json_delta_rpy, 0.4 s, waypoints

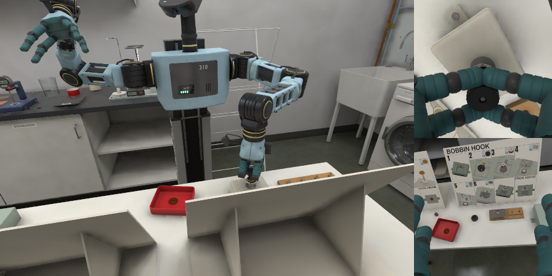R 317 -404 445, 86 1 -51, -7 -99 -14, 112, tips 19 -66 131, 19 66 131, -19 66 131, -19 -66 131. L 533 73 73, 0 0 -100, -81 58 0, 0, tips 19 5 108, 19 -5 108, -19 -4 108, -19 5 108. Base. Camera 1021 -173 485, -87 20 -46, 25 97 -4

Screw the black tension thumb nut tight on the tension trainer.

{"right": {"position": {"x": -0.8, "y": -0.3, "z": 0.1}}, "left": {"position": {"x": 0.0, "y": 0.0, "z": 0.4}, "rotation": {"roll": 0.0, "pitch": 0.0, "yaw": 28.6}, "grip": 0.10, "thumb": {"thumb_x": 0.0, "thumb_y": 7.5, "thumb_z": 1.4}, "index": {"index_x": 0.0, "index_y": -7.8, "index_z": 0.8}, "middle": {"middle_x": 0.0, "middle_y": -10.7, "middle_z": 1.3}, "ring": {"ring_x": 0.0, "ring_y": 8.9, "ring_z": 0.9}}}
